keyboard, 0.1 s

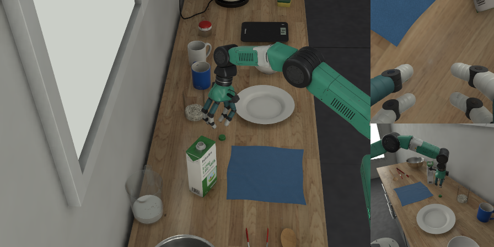R 33 1294 1449, -17 95 -27, -81 -29 -51, 39, tips 18 -28 147, 18 28 146, -18 27 147, -18 -28 147. Camera 1404, -4 67 74, 100 6 0

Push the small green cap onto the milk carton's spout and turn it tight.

> d1 f10 w7 i3 q4 l1
